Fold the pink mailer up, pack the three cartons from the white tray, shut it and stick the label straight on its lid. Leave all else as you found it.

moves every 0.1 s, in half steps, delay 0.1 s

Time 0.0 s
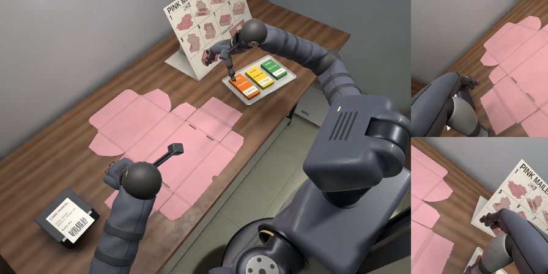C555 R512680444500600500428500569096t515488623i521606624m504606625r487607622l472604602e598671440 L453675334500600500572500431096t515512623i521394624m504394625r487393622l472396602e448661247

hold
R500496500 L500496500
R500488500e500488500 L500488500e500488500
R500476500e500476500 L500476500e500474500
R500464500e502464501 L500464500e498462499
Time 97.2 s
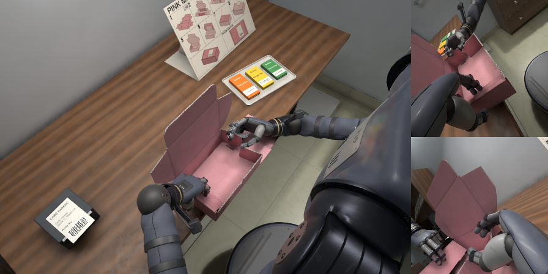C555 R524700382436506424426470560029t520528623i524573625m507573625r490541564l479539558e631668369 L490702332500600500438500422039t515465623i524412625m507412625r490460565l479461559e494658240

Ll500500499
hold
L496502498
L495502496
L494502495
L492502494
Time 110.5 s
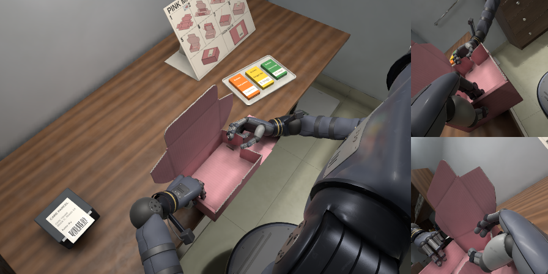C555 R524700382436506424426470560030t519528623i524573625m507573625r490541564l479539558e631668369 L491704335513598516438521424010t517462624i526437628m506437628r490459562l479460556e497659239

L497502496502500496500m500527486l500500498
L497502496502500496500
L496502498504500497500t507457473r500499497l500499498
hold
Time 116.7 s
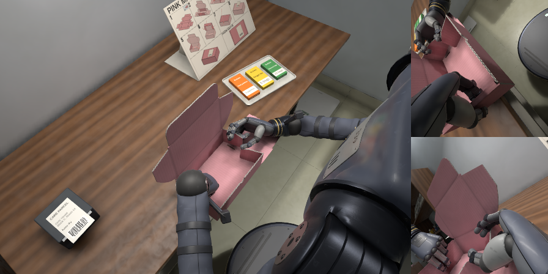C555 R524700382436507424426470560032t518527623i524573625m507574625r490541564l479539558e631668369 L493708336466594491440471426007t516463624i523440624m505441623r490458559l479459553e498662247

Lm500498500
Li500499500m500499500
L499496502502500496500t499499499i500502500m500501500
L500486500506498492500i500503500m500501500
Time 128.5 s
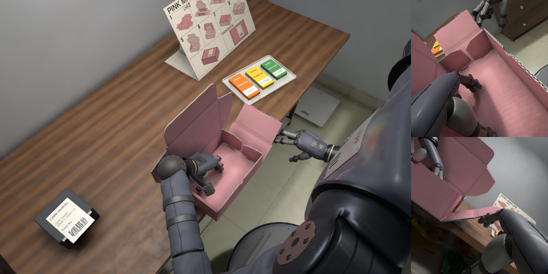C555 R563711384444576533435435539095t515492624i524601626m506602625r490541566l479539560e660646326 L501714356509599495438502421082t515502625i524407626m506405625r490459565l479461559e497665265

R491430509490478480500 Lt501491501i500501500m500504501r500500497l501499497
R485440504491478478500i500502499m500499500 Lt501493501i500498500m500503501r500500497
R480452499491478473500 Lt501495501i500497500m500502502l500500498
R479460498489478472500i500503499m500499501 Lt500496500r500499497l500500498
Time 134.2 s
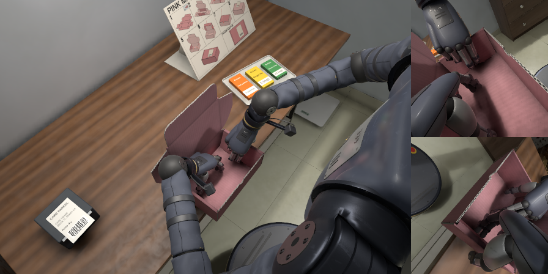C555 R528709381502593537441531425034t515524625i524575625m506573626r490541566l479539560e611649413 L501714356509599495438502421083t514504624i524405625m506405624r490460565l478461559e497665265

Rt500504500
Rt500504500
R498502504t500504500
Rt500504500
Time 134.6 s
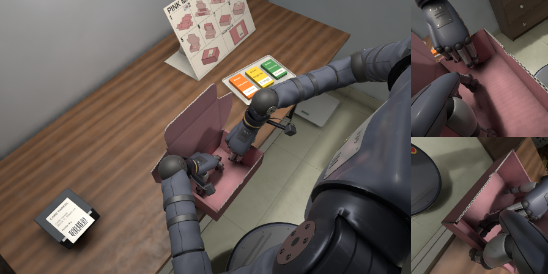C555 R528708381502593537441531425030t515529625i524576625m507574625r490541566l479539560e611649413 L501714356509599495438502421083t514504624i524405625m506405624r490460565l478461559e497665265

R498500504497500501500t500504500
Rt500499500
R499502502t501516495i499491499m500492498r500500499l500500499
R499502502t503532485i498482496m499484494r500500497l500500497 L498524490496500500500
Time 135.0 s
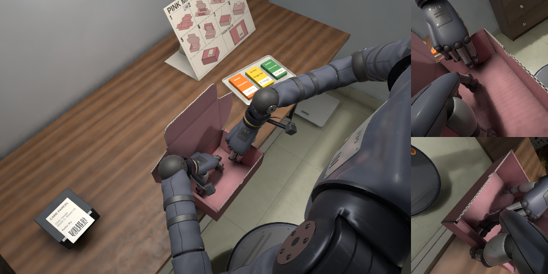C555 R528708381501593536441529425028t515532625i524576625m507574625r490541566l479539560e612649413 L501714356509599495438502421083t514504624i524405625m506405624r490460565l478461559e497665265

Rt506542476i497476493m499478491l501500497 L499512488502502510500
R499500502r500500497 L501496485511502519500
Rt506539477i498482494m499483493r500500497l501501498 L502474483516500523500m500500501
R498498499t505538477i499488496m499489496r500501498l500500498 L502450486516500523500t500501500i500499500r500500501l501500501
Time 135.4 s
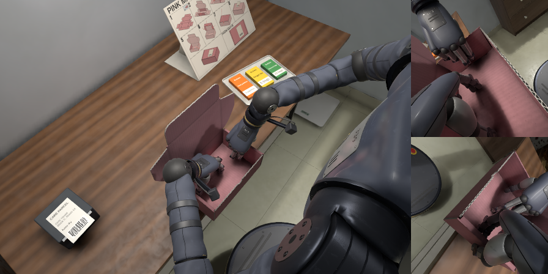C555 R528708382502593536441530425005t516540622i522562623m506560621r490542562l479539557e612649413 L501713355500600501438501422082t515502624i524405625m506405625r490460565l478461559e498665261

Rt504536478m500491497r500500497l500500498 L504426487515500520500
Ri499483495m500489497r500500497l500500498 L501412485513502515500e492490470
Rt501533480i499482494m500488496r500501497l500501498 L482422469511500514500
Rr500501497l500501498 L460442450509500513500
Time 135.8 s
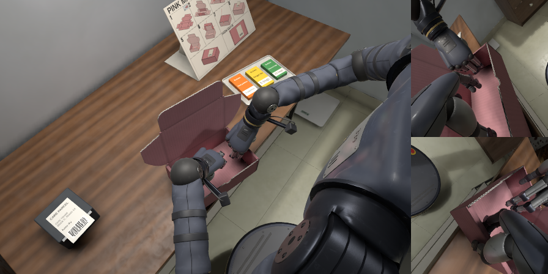C555 R528708382501594535441529425004t519544621i523565624m506561622r490542559l479540554e612649414 L500697352486598512437500422083t515503624i524404625m506404625r490460566l479461559e497664253

L445464435508500511500
L443480435505500507500
Rt500533479r499500499l500501499 L463490458503500504500
hold
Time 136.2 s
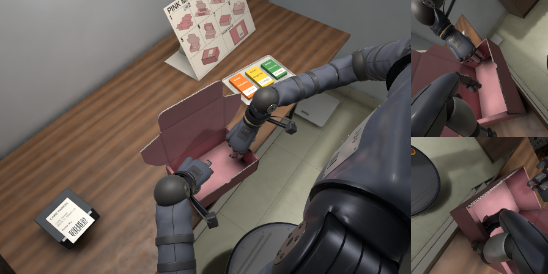C555 R528708382501594535440529425004t519544622i523565624m506561622r490543557l478541552e612649414 L490690340479596517438500422083t515503624i524404625m506404625r490460566l479461559e493657239

hold
hold
Rt499526486i499486496m500491497 L478506518500514500500t500496500i500504500m500504500
R500500500500502500500t499509496i500495499m500497499 L458510535500528500500t500488500i500512500m500512500
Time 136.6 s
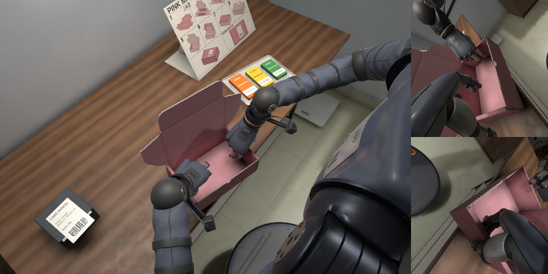C555 R528708382501594535440529425004t518544622i523565624m506561622r490543556l478542551e612649414 L489690339478596517438500422083t515503624i524404625m506404625r490460566l479461559e492655236

R498492499497514501500t500499500i500501500m500501500 L450512544500534500500m500512500e464498565
R496484498494528504500t500499500i500501500m500502500 L453518542500532500500t500489500i500511500m500512500
R499484497487528509500 L471534528500520500500t500490500i500511500m500512500
R504490497480524515500 L489550510500508500500t500490500i500512500m500512500
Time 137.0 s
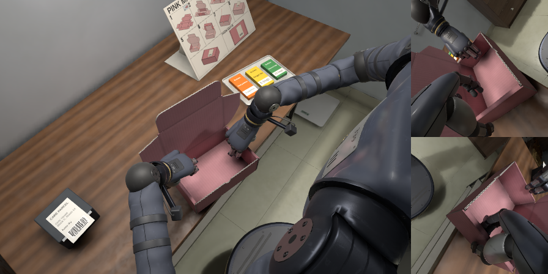C555 R528706381503595531430525433008t518541623i523566624m506562623r490543556l478542551e614649413 L479693348483596522421500439056t515490625i524418626m506419625r490460566l479461559e485655248

R504494497476520517500 L500552500t500490500i500505500m500505500
R504496500473516518500i500499500 L501544498t500498500i500505500m500504500
R505498504473508520500t500502499i500497500m500498500 L500526500t500497500
R504502506473502520500i500495500 Lt500498499
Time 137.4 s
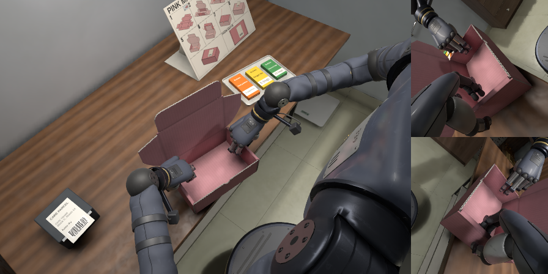C555 R528705380494599513420504440009t518541623i523566624m506563623r490543556l478542551e623647412 L478703348484596522420500440038t515481625i524427626m506428625r490460566l479461559e486656251

R502502505482500514500i500494499m500498499 Lt501487497i499506498m500506498r500500498l500500498
Lt500498500i500500499m500499500r500500501l500501500
Rt500503498i500495499 Li500499500m500499500r500500501l500500501
Ri499495499 L498500499m500497501r500500501l500500501
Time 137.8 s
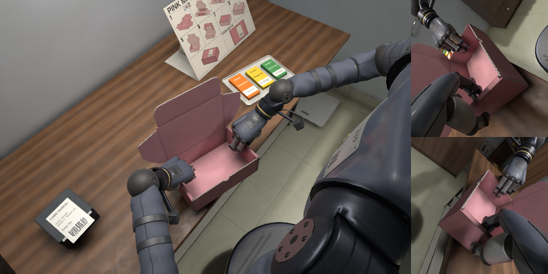C555 R528705381486599503420491440007t518540623i523562624m506562622r490543556l478542551e628644414 L478703348484596522420500440029t515474623i523431624m506430625r490460566l479461559e487657251

Rt500504498
Rt500505498
R503498499t501506498i499495499
R504498497t501507497
Rm500501500
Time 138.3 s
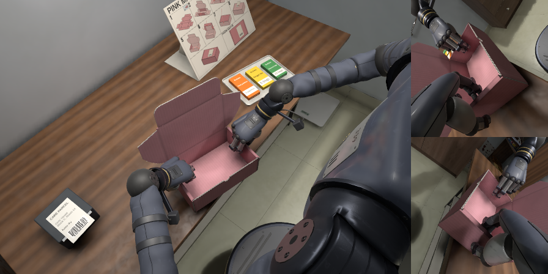C555 R528705380486599503420491440006t518540622i523561624m506562622r490543556l478542551e628644414 L478704348484596522420500440034t515477624i524429625m506429625r490460566l479461560e487657251

Rt501508497i500495498m500501500
Rt501509497i500494498
Ri500494497m500498500
R500504500499500497500t497494502i500501500m501501503r501497510l501497508
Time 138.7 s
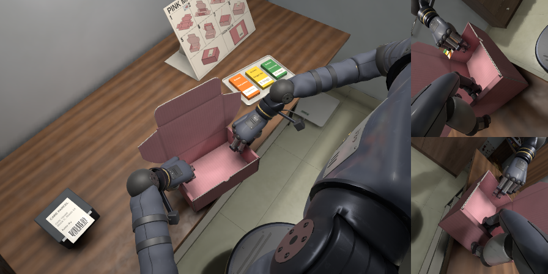C555 R529705380486599503420491440006t518540622i523561624m506563622r490543556l478542551e628644413 L478703348484596522420500440034t515477624i524429625m506429625r490460566l479461560e487657251

R500510500499500493500t497492502i500502501
R500514500498500490500t497495502i500502501m500504502
R500516500t499503500i500499500m500501500r500501501l500501501
R502522501t500510498i500496499m500498499r500501498l501501498
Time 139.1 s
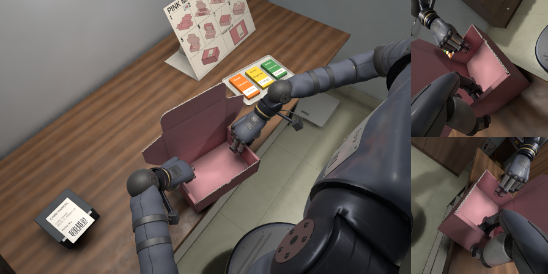C555 R529706380490599503420493440013t516535623i523562625m507564625r491540564l479539558e627645413 L478703348484596522420500440034t515477624i524429625m506429625r490460566l479461560e487657251

R504528502t500510497i500495499m500496499r500500497
R504532502t500509497m500496499r499501498l501500497
R505536503r499501498
R505536503r500501498l500500498
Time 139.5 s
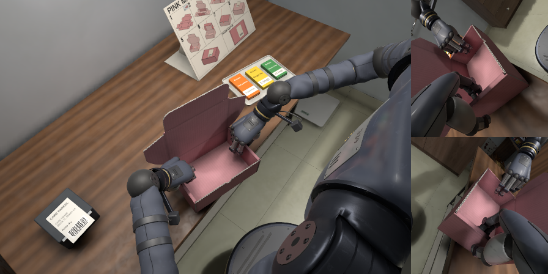C555 R528707380489599503420494440008t516537624i523558624m506561624r490542559l479540556e626645413 L478703348483596522420500440034t515477624i524429625m506429625r490460566l479461560e487656251

Rr500500499l500500498
Rl500501498
Rl500501498
R508530502r500500501l500501498
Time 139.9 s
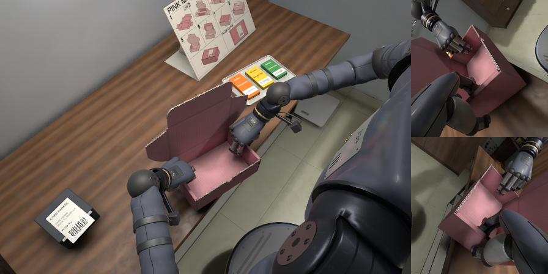C555 R528708380489599504420494440009t516535624i523558624m506561624r490543555l479540553e626646413 L478703348483596523420500440034t515477624i524429625m506429625r490460566l479461560e487657251

hold
Rl500501499
R498502504500500500500l500501499
hold
Rt500511497i499498500m500499500
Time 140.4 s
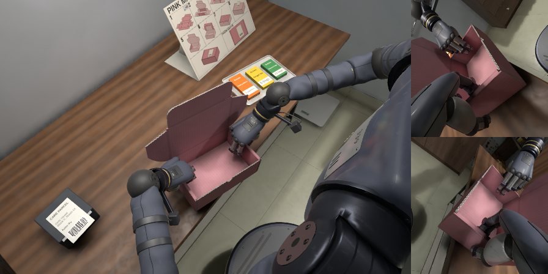C555 R528708381490599506421496439008t516536624i523558624m506561624r490544555l478541551e626646413 L478703348483596522420500440034t515477624i524429625m506429625r490460566l479461560e487657251

Ri499496499
hold
Ri500495498
R504514497496502498500
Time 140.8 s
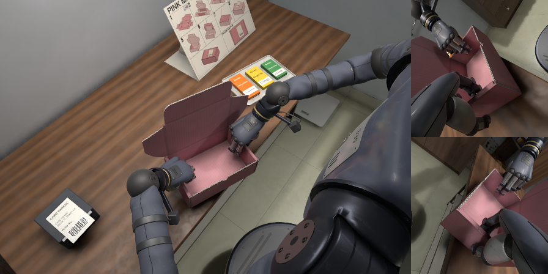C555 R528708381489599505421495440007t516538624i523559625m506560624r490544555l478542551e626646413 L478703348484596522420500440034t515477624i524429625m506429625r490460566l479461560e487657251

R509528495494502495500m500499500
R512534497492502494500i499497499
Rt500511497
hold
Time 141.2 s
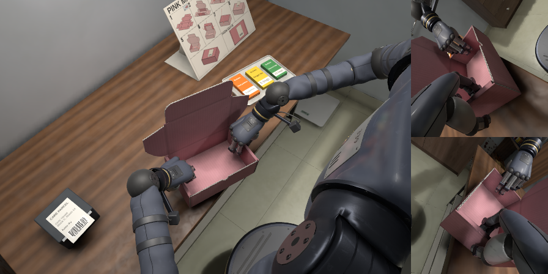C555 R527708381489599503420493441007t516536624i523558624m506559624r490543554l478542551e626646413 L478703348483596522420500440034t515477624i524429625m506429625r490460566l479461560e487656251

Rt501512496
L499502502
hold
R512532497t501515495i500497499m500499499 L498502504500502500500t500494500i500504500m500505500
R510526498496500494500t502522492i499493498m499495498 L490502511500506500500
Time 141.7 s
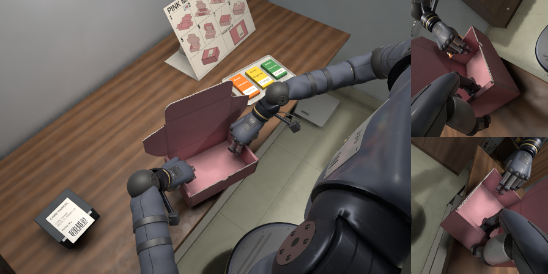C555 R527708381490599504420494441007t516536624i523558624m506559624r490543554l478542551e625646413 L478703348483596522420500440034t515477624i524429625m506429625r490460566l479461560e487657251

R508520497497500492500t502523491 L485502517498512499500t500494500i500504500m500505500
R504512497499502493500i499492497m500496498 L482500523500514500500t500495500i500504500m500505500
R502506496499502493500 L485500522500512500500t500496500i500504500m500505500
R499500497501500494500 Lt500496500i500504500m500505500
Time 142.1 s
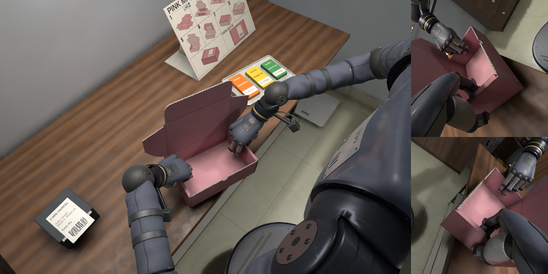C555 R528708381492600505420497441004t516538624i523558625m506557623r490544554l478542551e625646413 L476703351485596524416500446021t515471624i524434625m506435625r490460566l479461560e485656255

R497494496 Lt500496500i500505500m500505500
L500500500t500496500i500505500m500505500
L500500500t500496500i500505500m500505500
Lt500495500i500505500m500501500
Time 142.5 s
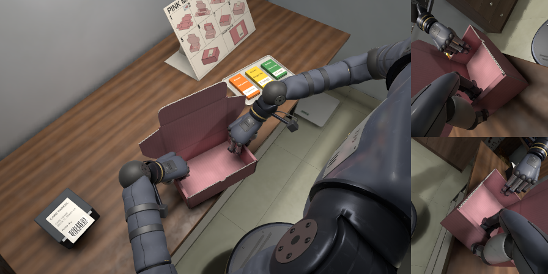C555 R527707380495600506420500440004t516539624i524559625m506558623r490544555l478542551e623647413 L475704352486596524414500448011t515466624i524440625m506441626r490460566l479461560e484656257

Lt500497500i500505500
Lt500495498i499502499m500504498
Lt501487495i498506497m499509496r500500498l500500498
Lt502479491i498509495m499512494r500500497l501500497
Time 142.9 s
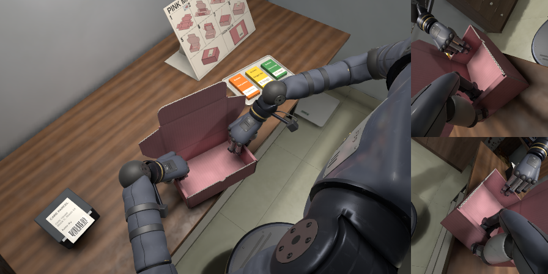C555 R527707380495600506420500441004t516539624i524559625m506558623r490544556l478542551e623647413 L475703353486596524414500448007t515464625i524442626m506441626r490460566l479461560e484656257

Lt503478491i498510496m499512494
R500500500 Lr500500497l501499497
Lr500500497
Ll500500498
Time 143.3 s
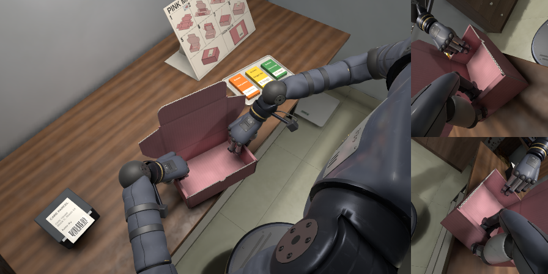C555 R527707380495600506420500441004t516539624i524559625m506558623r490544556l478542551e623647413 L475704352486596524414500448004t515462624i523443625m506443625r490460563l479461556e484656257

Lr500500497l500500498
R497496501500500500500 L500496500
R495484502500498500500 L496484498500498500500r500499497l500499498
R485474504500494500500 L492476494500494500500
R463480511502486501500 L480482486502486501500
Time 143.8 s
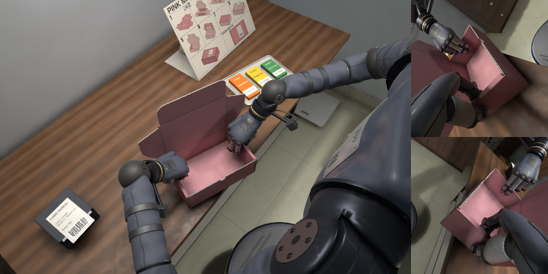C555 R527707381496600506420500440004t516539624i524559625m506558623r490544556l478542551e622646414 L475703352486596524415500448004t515462624i523443625m506443625r490460559l479460553e483655257

R444492520504478502500 L470494479502478501500r500499498l500499498
R434498521504474502500 L466500479504474502500
R432498521501474503500 L466502479504474502500
R435498520501474503500 L468502480504474502500t502479491r499498499
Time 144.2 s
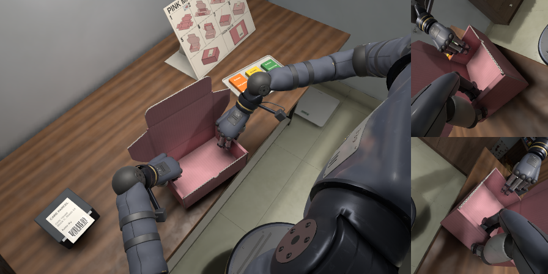C555 R518703384494600507427501431004t516539624i524559625m506558623r490544556l478542551e611646416 L470700349482596523421500438004t515462624i523443625m506443625r490459557l478459551e484654251

R436500518504476502500 L471502482502476501500
R442506514504478502500 L477510484502478501500
R455514511502482501500 L482518487502482501500
R475522506 L490524493502490501500
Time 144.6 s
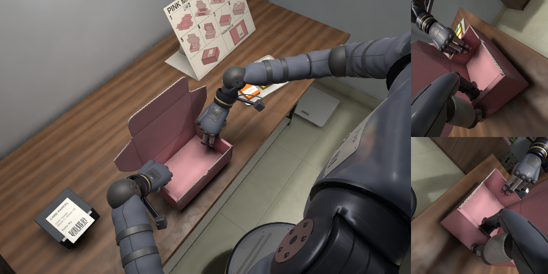C555 R503704388492599507443501418004t516539624i524559625m506558623r490544556l478542551e595646415 L462701344477595521435501424004t515462624i523443625m506443625r490457556l478458551e486654246

R492526503 L496524498
R500516500499500502500 L502516501
hold
R500502500500500500500
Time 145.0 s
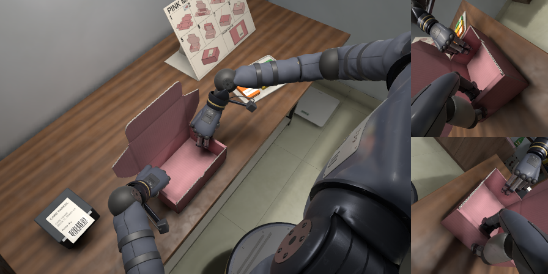C555 R499708389491599507447501415004t516539624i524559625m506558623r490544555l478542551e591647413 L461704344476595521439502421004t514462624i523443625m506443625r490457556l478458551e487655245

R500502500
L498500499500500500500
hold
L499502502
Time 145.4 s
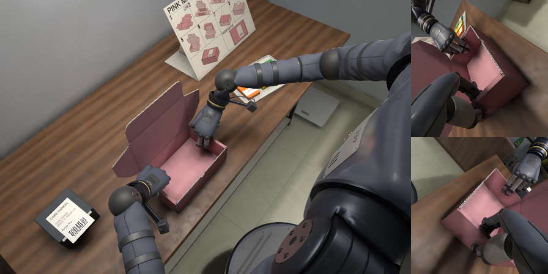C555 R499708389491599507447501415004t516539624i524559625m506558623r490544555l478542551e591647413 L461704344476595521439502421004t514462624i523443625m506443625r490457556l478458551e487655245

hold
L500500500
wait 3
R500506500 Lt503481493i499509497m500510496
R500510500 L500496500t501491497i500504498m500505498
L497476501496500498500t500501500i500499500m499500500
